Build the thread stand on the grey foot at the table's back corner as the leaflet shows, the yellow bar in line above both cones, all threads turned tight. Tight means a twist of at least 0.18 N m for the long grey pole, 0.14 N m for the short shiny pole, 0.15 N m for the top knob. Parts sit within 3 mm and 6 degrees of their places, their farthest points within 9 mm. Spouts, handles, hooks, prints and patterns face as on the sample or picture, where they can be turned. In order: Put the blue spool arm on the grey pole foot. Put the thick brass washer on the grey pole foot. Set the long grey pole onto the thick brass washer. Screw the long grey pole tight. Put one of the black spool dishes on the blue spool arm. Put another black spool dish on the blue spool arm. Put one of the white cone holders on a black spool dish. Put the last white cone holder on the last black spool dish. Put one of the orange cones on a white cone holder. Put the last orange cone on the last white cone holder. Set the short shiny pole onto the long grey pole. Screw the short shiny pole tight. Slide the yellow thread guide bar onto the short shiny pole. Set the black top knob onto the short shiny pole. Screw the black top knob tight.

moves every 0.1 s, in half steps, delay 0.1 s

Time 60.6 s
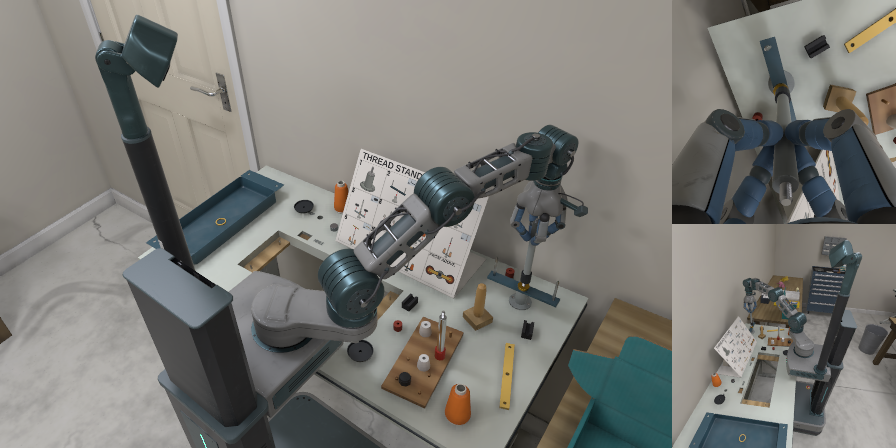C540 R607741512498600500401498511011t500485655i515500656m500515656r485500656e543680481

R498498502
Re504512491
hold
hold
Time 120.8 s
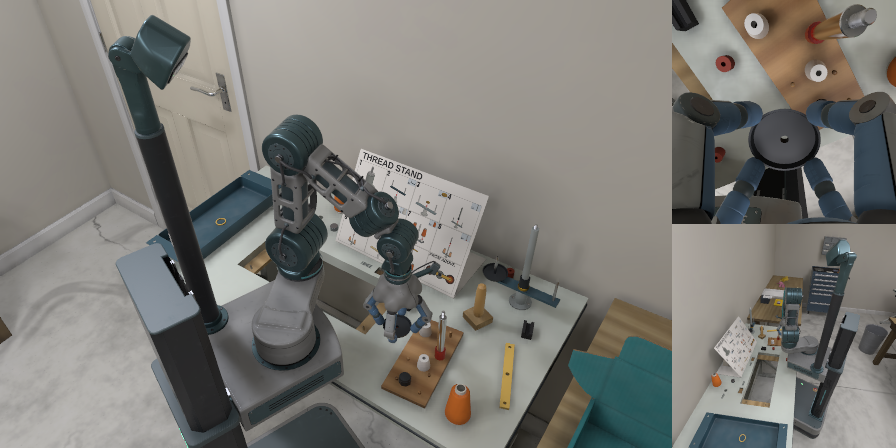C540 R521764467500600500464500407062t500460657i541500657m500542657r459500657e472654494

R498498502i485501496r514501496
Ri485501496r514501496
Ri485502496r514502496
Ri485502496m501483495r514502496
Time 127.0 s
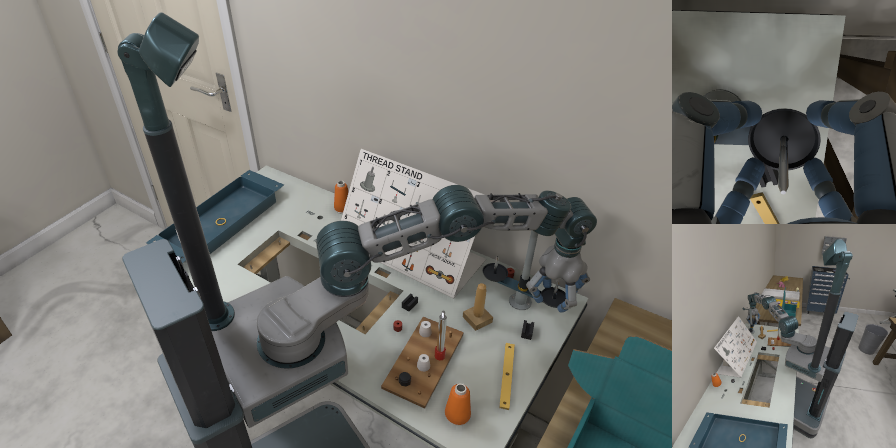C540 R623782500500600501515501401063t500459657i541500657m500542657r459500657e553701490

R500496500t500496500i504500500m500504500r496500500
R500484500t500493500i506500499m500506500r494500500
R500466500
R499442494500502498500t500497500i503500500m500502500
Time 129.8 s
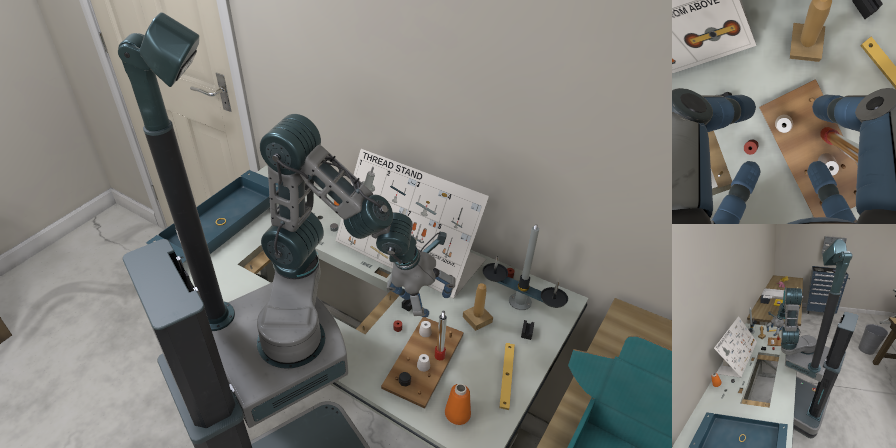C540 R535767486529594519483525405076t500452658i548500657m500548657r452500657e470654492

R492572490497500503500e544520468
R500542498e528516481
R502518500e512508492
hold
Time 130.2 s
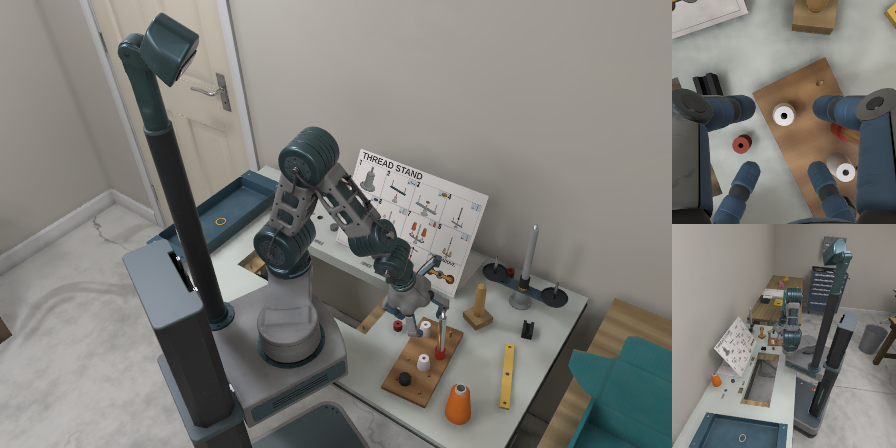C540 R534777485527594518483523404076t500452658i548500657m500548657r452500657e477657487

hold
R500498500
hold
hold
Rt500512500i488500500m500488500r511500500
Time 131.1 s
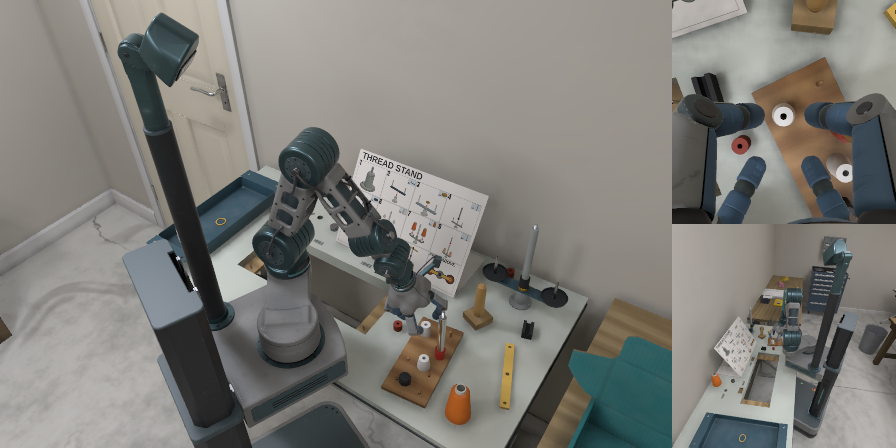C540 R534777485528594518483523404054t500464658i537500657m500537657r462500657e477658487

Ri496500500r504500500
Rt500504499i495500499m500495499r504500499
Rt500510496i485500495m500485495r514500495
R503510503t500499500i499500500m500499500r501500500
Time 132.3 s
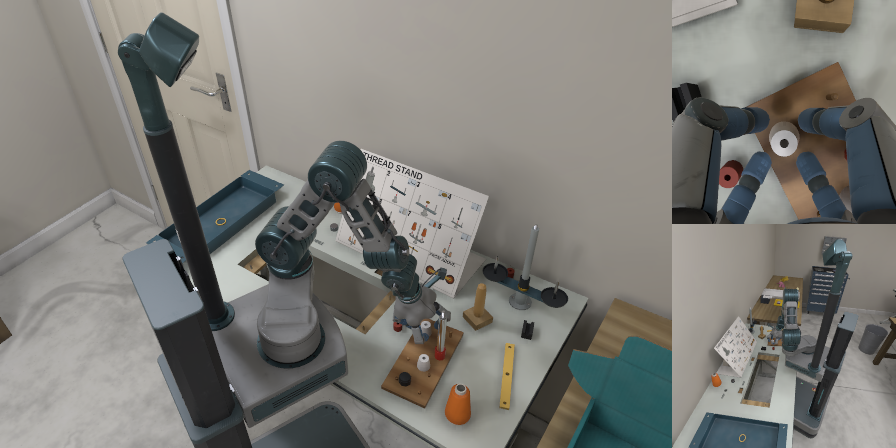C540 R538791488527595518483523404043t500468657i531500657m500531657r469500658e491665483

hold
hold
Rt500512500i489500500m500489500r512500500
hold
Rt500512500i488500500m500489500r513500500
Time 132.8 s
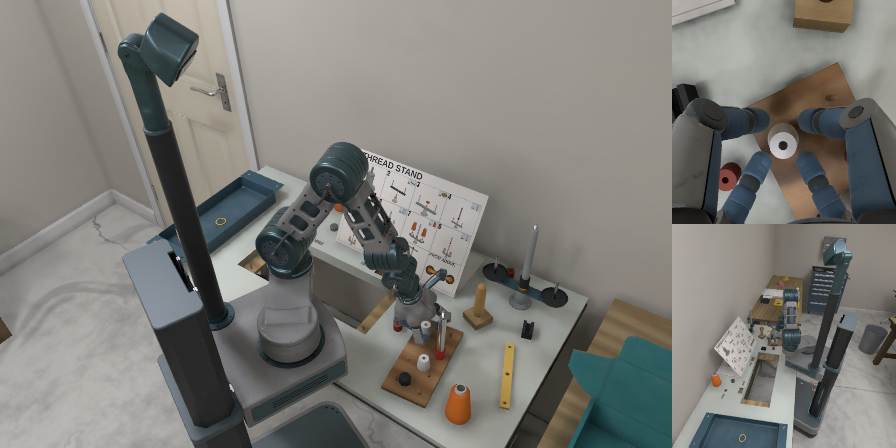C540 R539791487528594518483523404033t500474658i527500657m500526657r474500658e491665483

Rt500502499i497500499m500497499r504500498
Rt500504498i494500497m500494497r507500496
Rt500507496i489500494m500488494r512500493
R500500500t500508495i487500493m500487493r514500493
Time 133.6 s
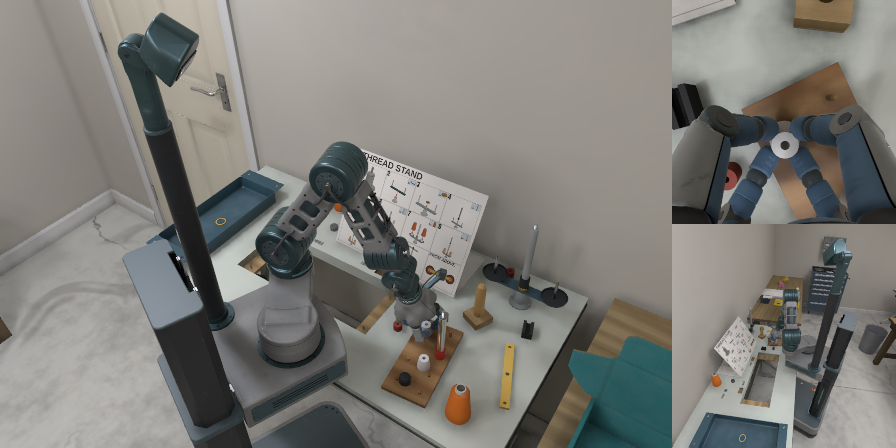C540 R539790487528594518483523404022t500480656i521500656m500521656r480500657e489663484

R526430524i492500497
R545422540t500505498i491500497m500491496r509500496
R560422554500500502500t500506498i490500496m500489495r511500495
R572430564499498504500t500507497i488500494m500488494r512500494
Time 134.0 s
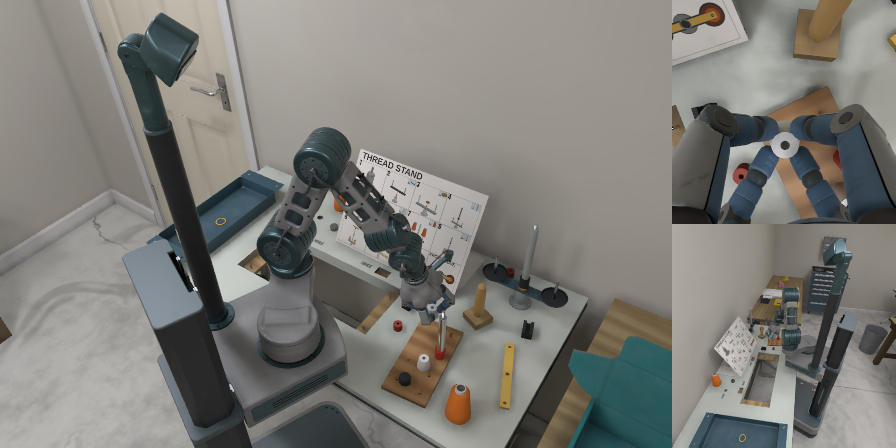C540 R545775494528595517482523404022t500480656i521500656m500521656r480500657e482658492

R581440570m500487494r513500494
R587450572498498502500t500506497i490500495m500490495r510500495
R591460570497498503500t500504498i493500497m500492496r508500496
R596470567e567526522
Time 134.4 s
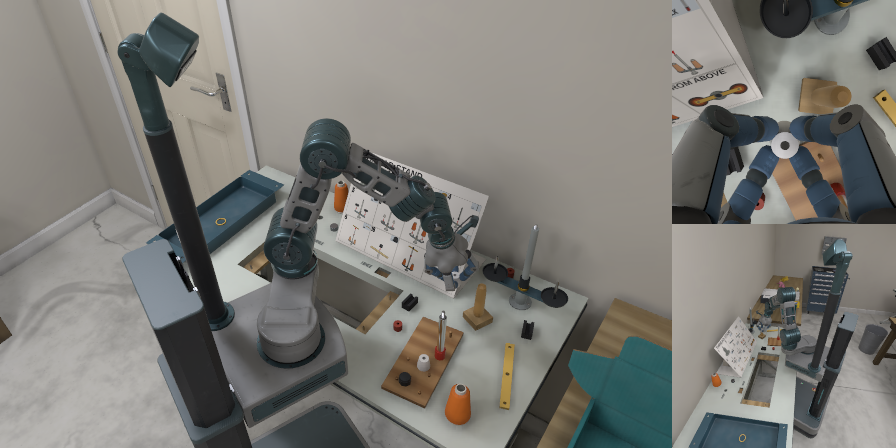C540 R563762508525596516483521404022t500480656i521500656m500521656r480500657e489659497

R603480565500500502500e573538524
R596486557500500502500t500506498i491500496m500490496r510500496e577536520
R586492549i489500495m500489495r511500495e572532517
R565498532500500500500t500508497i488500494m500487494r513500494
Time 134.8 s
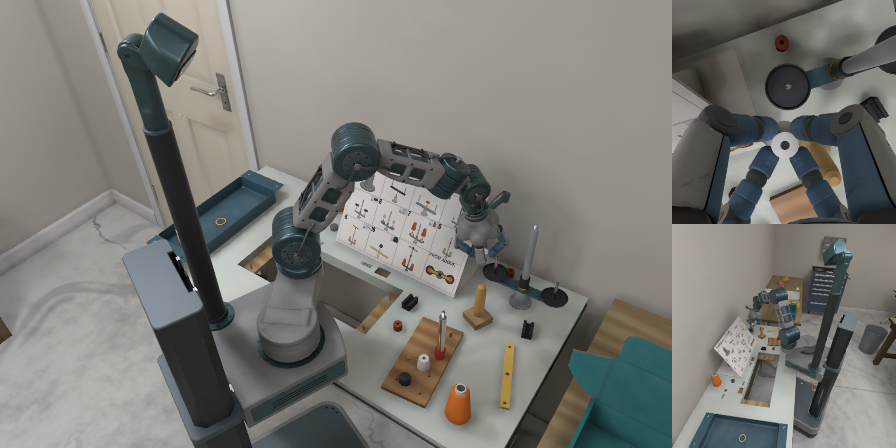C540 R583759521522596515482519403022t500480656i521500656m500521656r480500657e506667502

R537506520
R516510510t500506497i490500495m500490495r510500495
Rt500504498i493500497m500492496r508500496
hold
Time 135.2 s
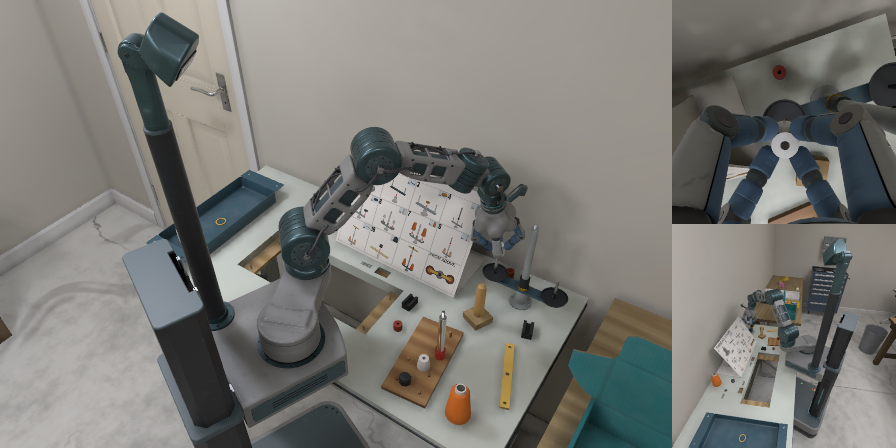C540 R590760525522597515482519403022t500480656i521500656m500521656r480500657e511670503

hold
Ri492500497r508500497
R500502498
R498510498
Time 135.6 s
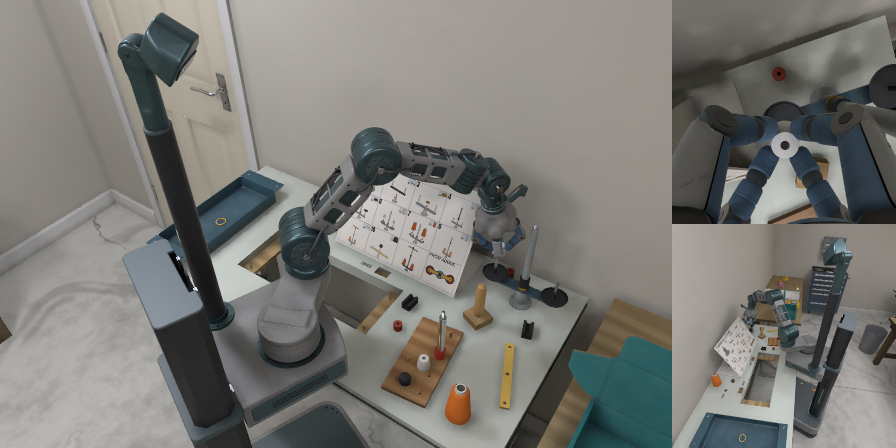C540 R590760525522596515482519403022t500480656i521500656m500521656r480500657e510670503

R497518497498500500500
R498526500
R500532502
R500540500
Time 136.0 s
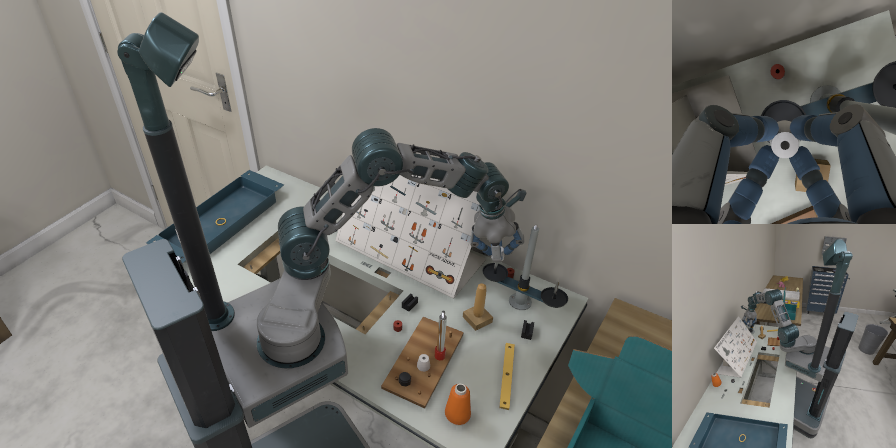C540 R590764525522596514483518403022t500480656i521500656m500521656r480500657e511670503

R500546500
R500544500
R500542500
R500536498
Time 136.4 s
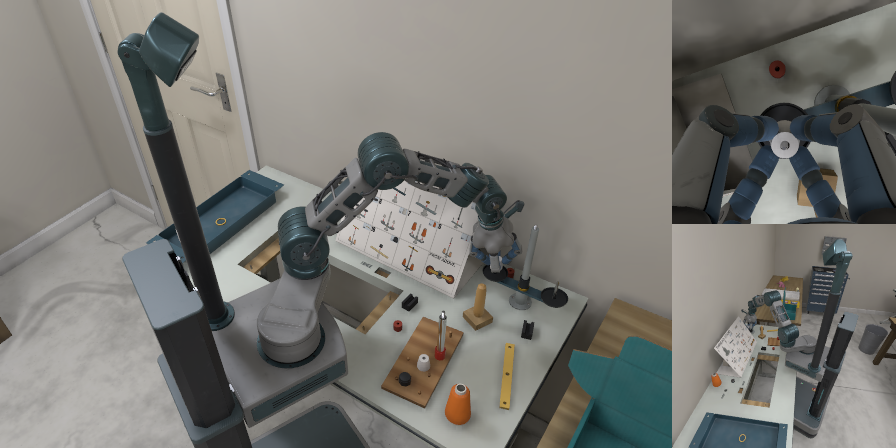C540 R590773525522597514483518403022t500480656i521500656m500521656r480500657e514673504

R500528498
R500516500
hold
Rt500505498i490500496m501491496r510500495
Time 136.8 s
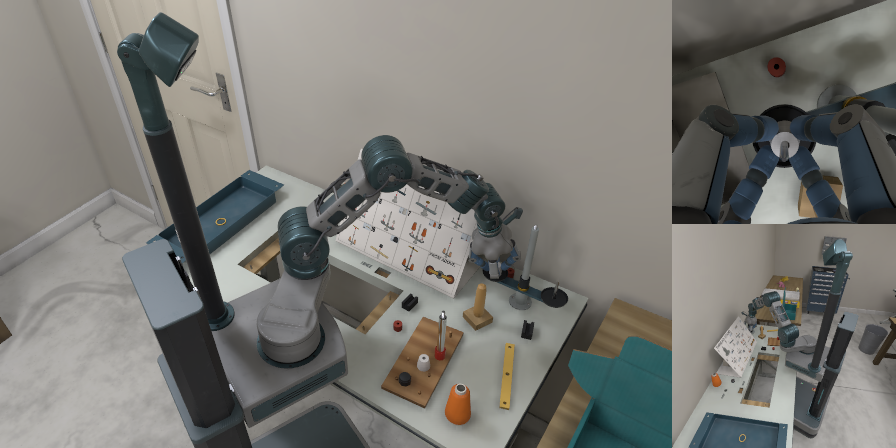C540 R590778525522596514483518403022t500480656i521500656m500521656r480500657e516676504

Rt500507498i489499495m501490496r511499495
Rt500507497i487499494m501488495r513499494
Rt500504498i494500497m500494497r506500497
R500502498t500499500i501500500m500501500r499500500
R498500498t500497500i502500500m500502500r497500500
Rt500496500i504500500m500504500r496500500
R497488497t500492500i508500500m500509500r490500500
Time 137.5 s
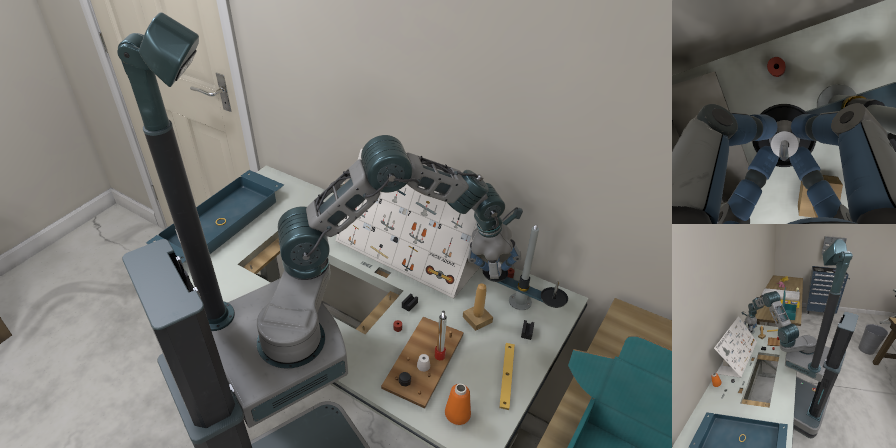C540 R590778525522596514483518403026t500477657i523500656m500522656r478500657e516676504

R493468496t500492501i508500501m500508501
R487446493
R482426490m500503501r497500501
R474412480501492496500
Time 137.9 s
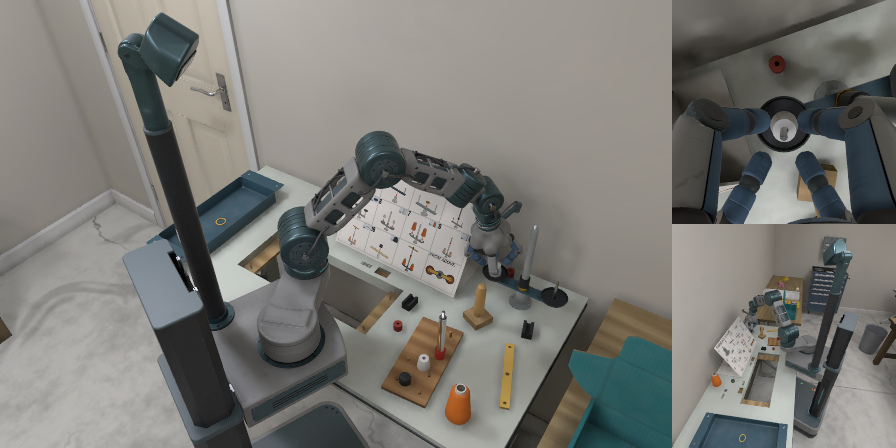C540 R587768523523596514483518403042t500469657i531500657m500530657r469500657e510670503

R464404468500482490500
R455408454497472487500
R449420442493466484500
R447432433491460486500
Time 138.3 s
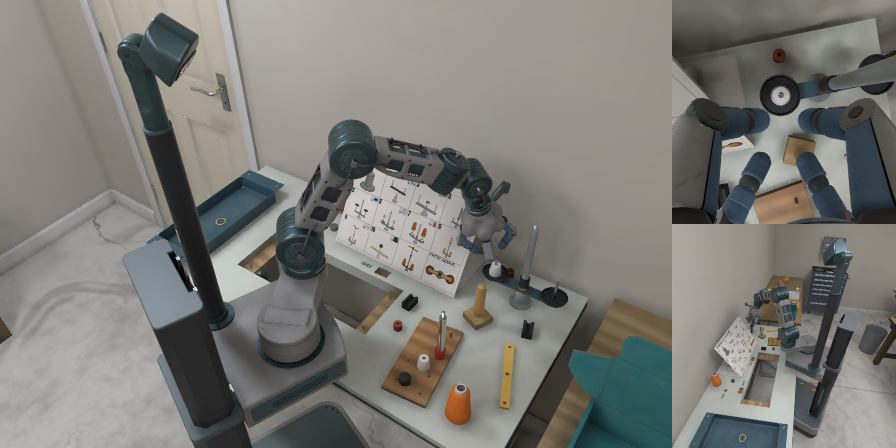C540 R578749514529594517502517401043t500469657i531500657m500531657r468500658e493660498

R442442426486456487500
R441454422484452488500
R441466422482450490500
R441476420479448493500
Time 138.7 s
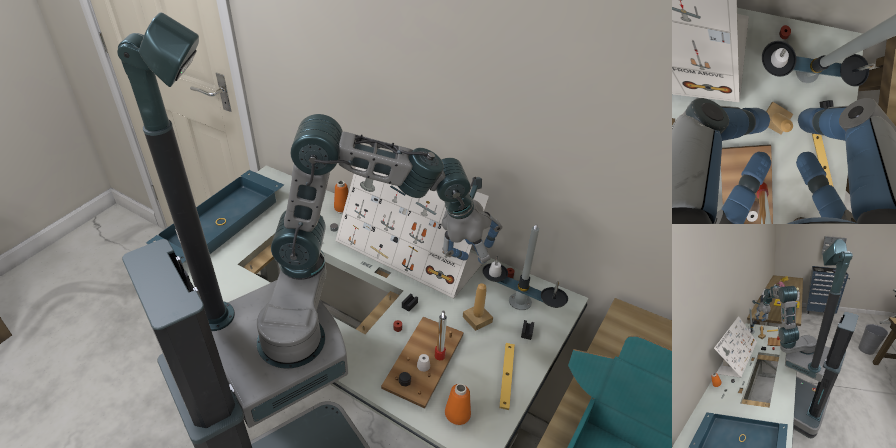C540 R566738499533593517536505407043t500469657i531500657m500531657r468500658e478655495

R440486418477446495500
R438496417476446497500e464500496
R437506419478448499500
R435516423479450504500
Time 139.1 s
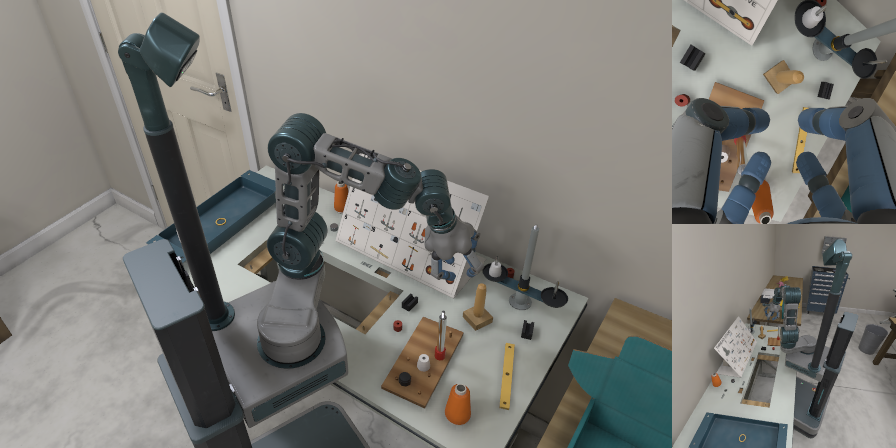C540 R553737482530594514568489428043t500469657i531500657m500531657r468500658e469654494

R437530423480452506500
R440546428482454506500
R440560434484458509500
R447578444488462510500
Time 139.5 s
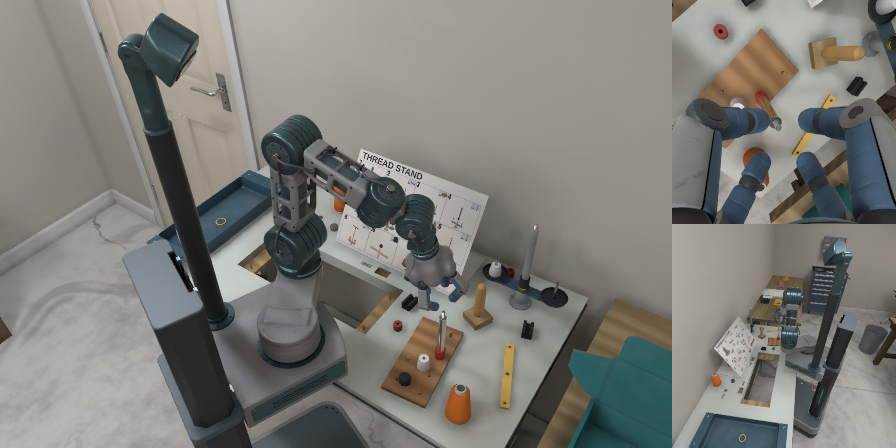C540 R540746467522597511589485456043t500469657i531500657m500531657r468500658e469654493

R455594454490468508500e539502478
R466602468492476507500
R481604484495482505500
R491592494497486503500
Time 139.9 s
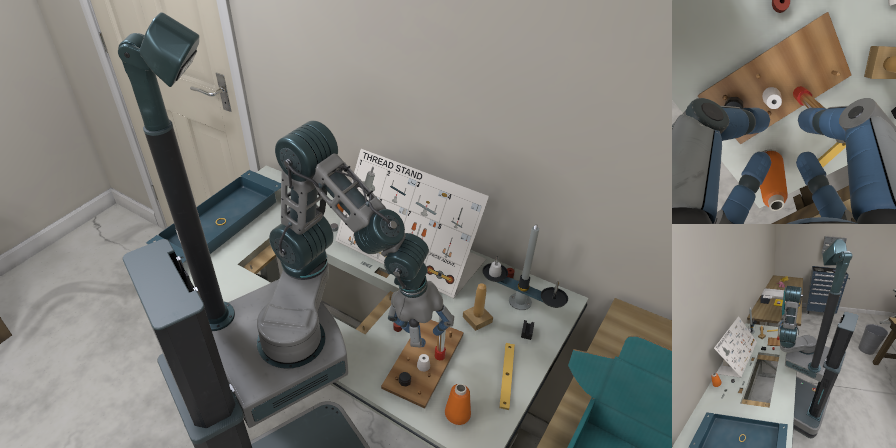C540 R532766460515598510596488475043t500469657i531500657m500531657r468500658e479655486

R500568500498492502500
R503542503
R502518502
hold
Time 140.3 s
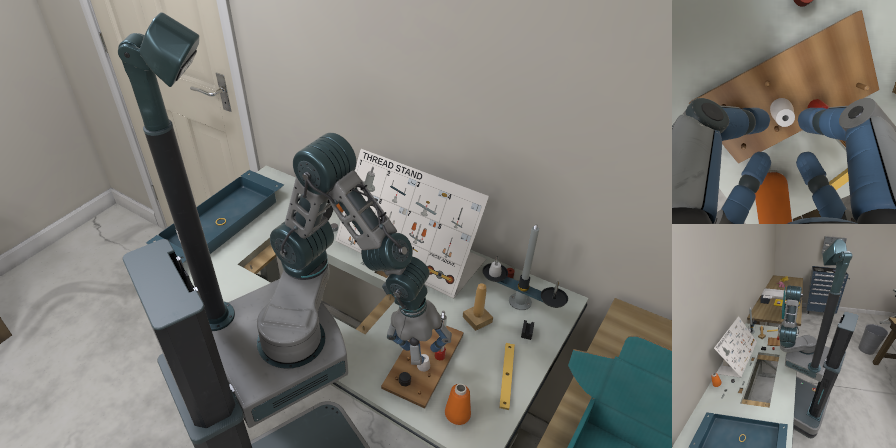C540 R532777460514599510597488479043t500469657i531500657m500531657r468500658e485658481

hold
R504518501
R507536504
R509550504
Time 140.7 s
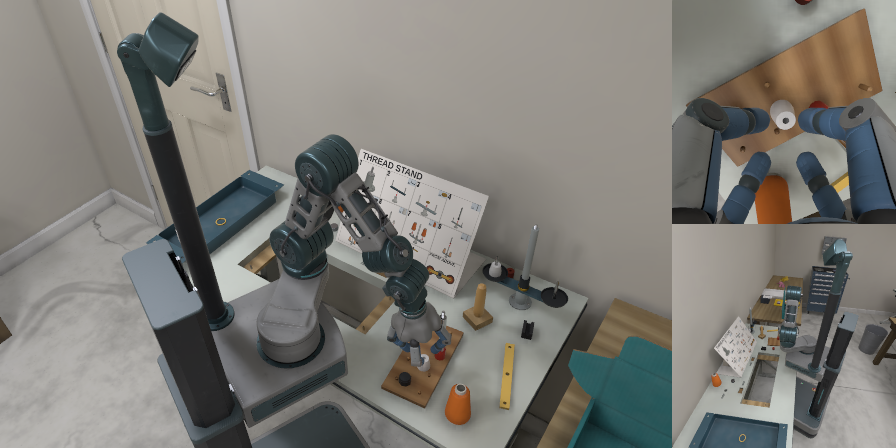C540 R533780460514599510597488478043t500469657i531500657m500531657r468500658e488659479

R507554506
R507548506
R505536503
R503520503
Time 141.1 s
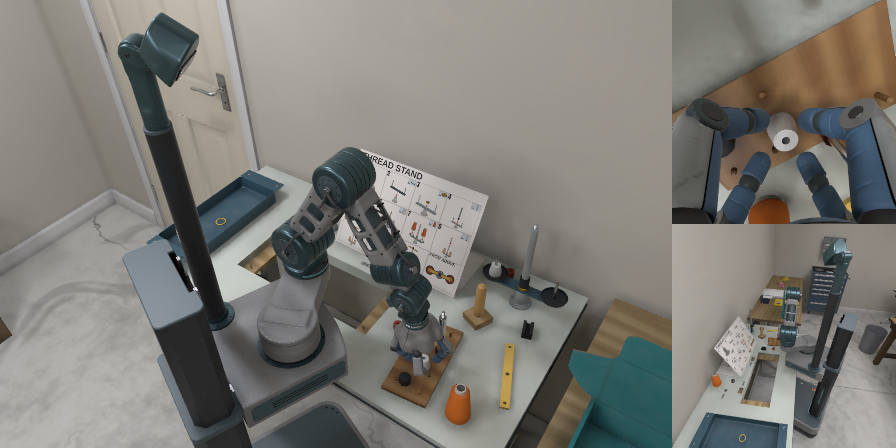C540 R534790461514599510597488478043t500469657i531500657m500531657r468500658e495664475

hold
R500500500
hold
hold
Rt500512500i489500500m500489500r513500499
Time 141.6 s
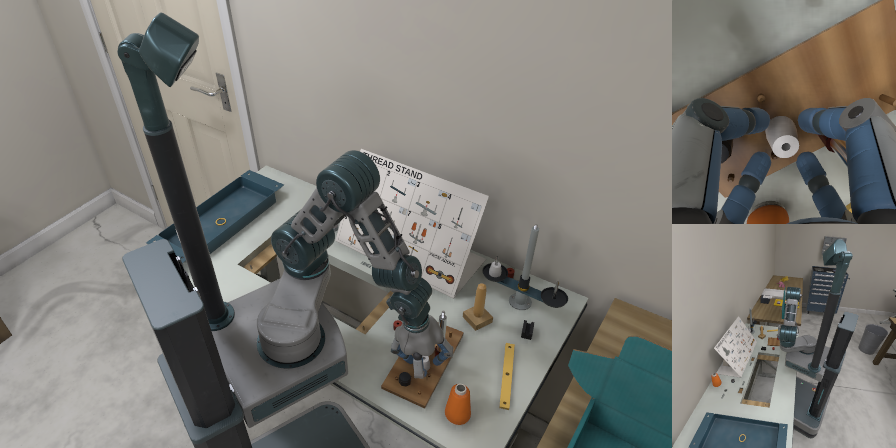C540 R534791461514599510597488478043t500469657i531500657m500531657r468500658e496664474

hold
Rt500512500i488500500m500489500r513500500
Ri495500500m500495500r505500500
Rt500502499i497500499m500497499r502500499
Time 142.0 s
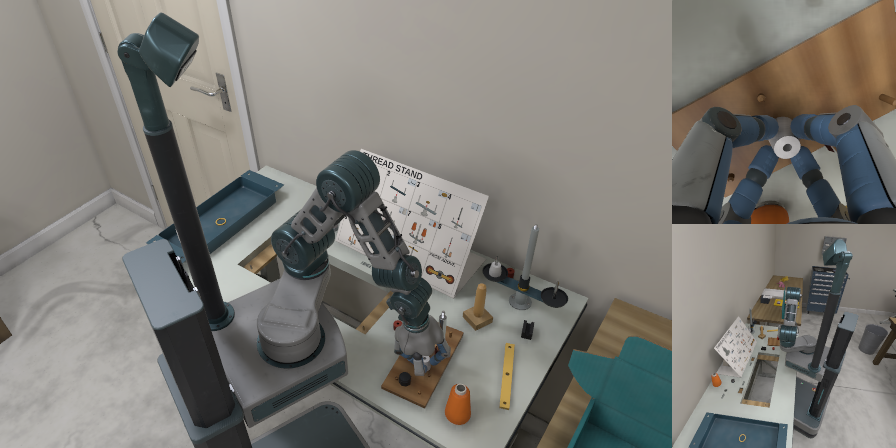C540 R534791461514599510597488478023t500480658i522500658m500522658r479500658e495664474

Rt500505496i491500495m500491495r508500495
Rt500509494i486500492m500485492r514500492
Rt500510495i485500492m500485492r515500492
Rr514500493
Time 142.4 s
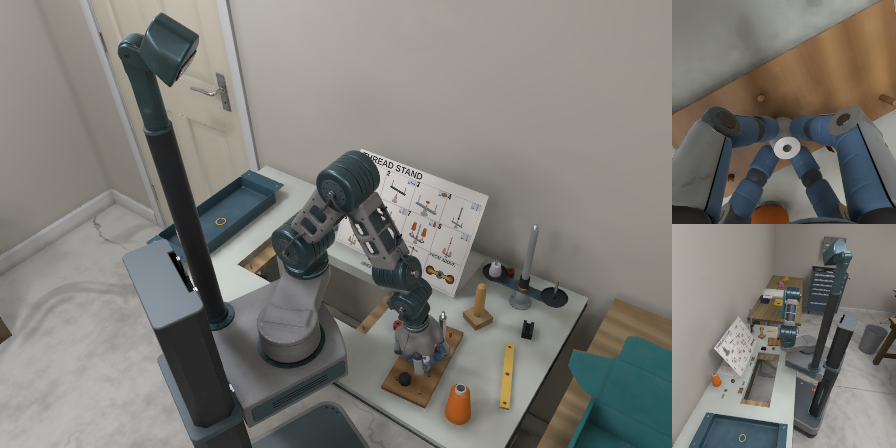C540 R534791461514599510597488478021t500481657i521500657m500521657r480500657e496664474

hold
R500488500
R498466498500498500500
R495444485498496500500
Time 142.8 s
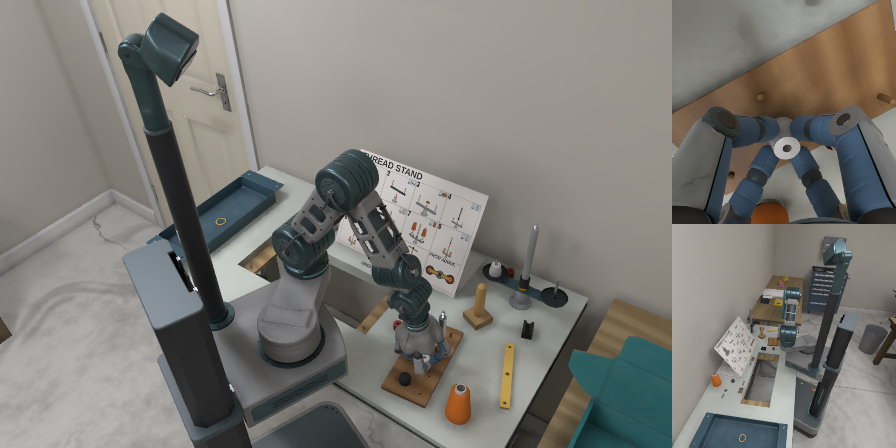C540 R534788461514599510597488479021t500481657i521500657m500521657r481500657e493662476

R491426463498492500500
R501424449498490500500
R516432442498488502500
R542448448496486501500
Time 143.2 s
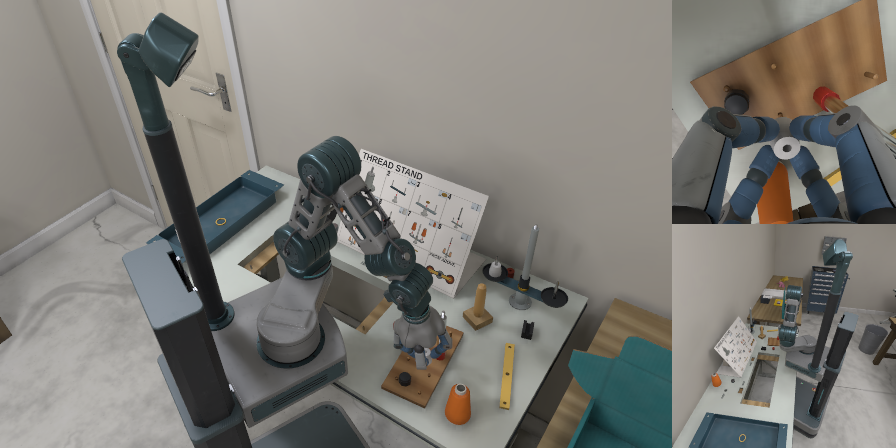C540 R534775454514599509598487484021t500481657i521500657m500521657r481500657e487658479

R568462457496484501500
R591478474496482501500
R611490489496480501500
R622496505494480499500e571534484
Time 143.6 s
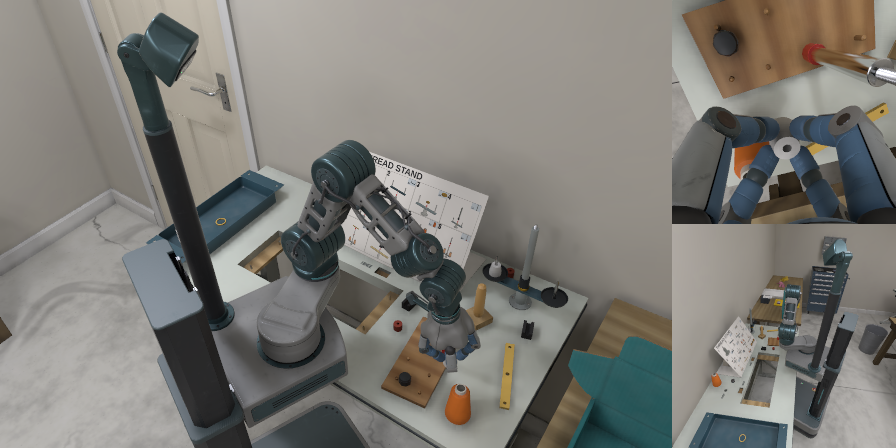C540 R553767446512599507599488499021t500481657i521500657m500521657r481500657e498661475

R625500520494480499500
R621502536496482499500
R620502544496484499500
R616500553496486499500
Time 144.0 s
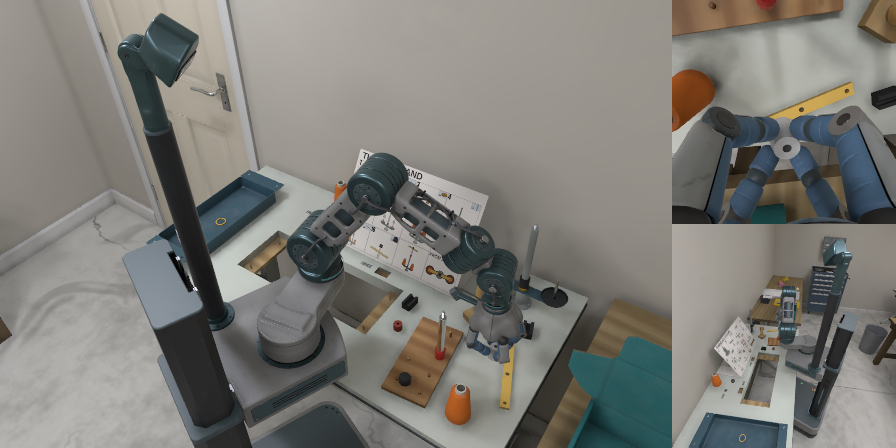C540 R575767451510599506599489511021t500481657i521500657m500521657r481500657e510666474

R611496562496486499500
R607492572496486499500
R602488577497488497500
R595482583498490498500e560538527
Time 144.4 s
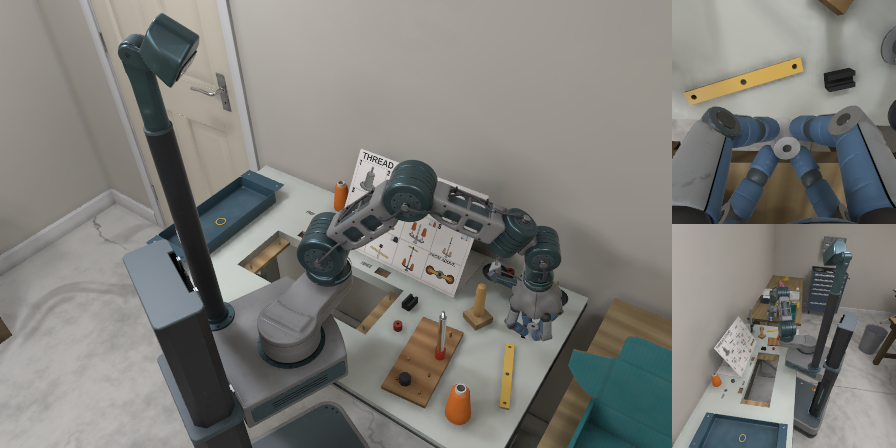C540 R602766466509600503597490523021t500481657i521500657m500521657r481500657e529676478

R587476590498490500500e557544532
R577470598500490500500
R566464602502492500500
R550466592506492501500
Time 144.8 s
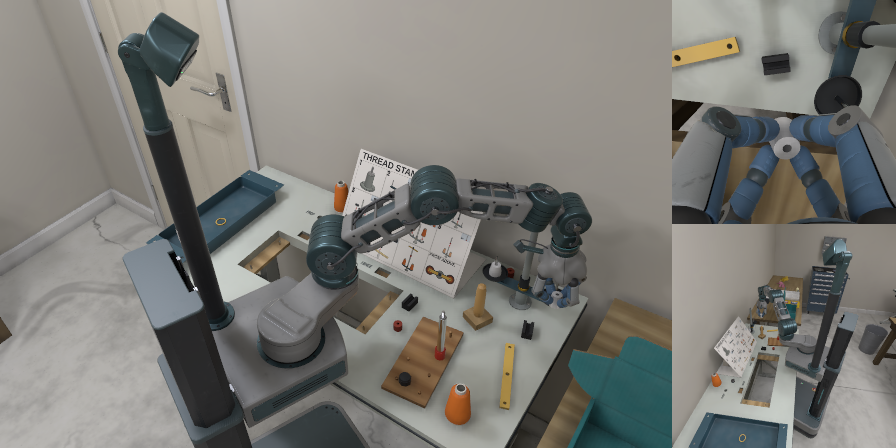C540 R618760487508600504595491529021t500481657i521500657m500521657r481500657e542684485

R534478579512494501500
R517496555514496501500
R506514528512498502500
R502520511
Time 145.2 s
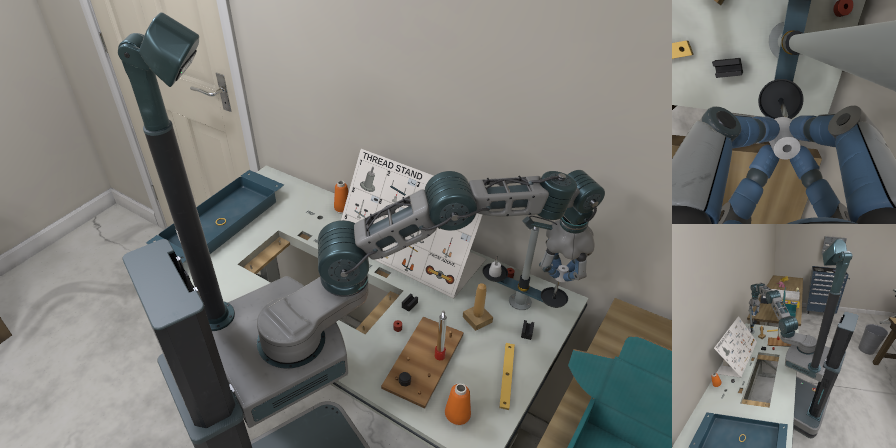C540 R623758499506599511594491532021t500481657i521500657m500521657r481500657e549688483

R500512502
hold
R498500500502500498500
R500500500502500500500
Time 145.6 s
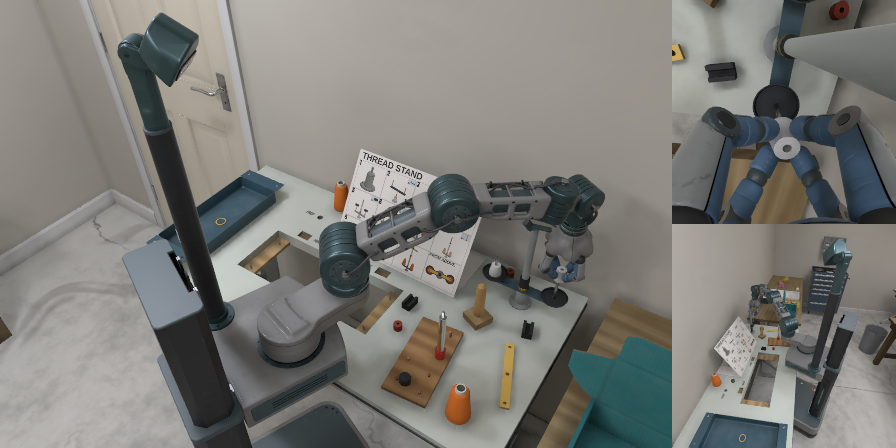C540 R623760500506599512594490532021t500481657i521500657m500521657r481500657e549688483

R500500500
hold
hold
R498506500502500498500
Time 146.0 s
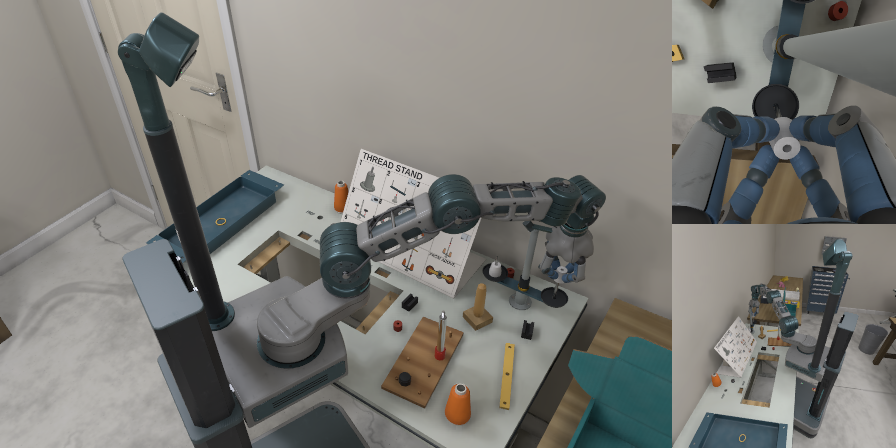C540 R623760500506599513594491531021t500481657i521500657m500521657r481500657e549688482

R498516500503500497500
R500524500503500497500
R500530500
R500538498
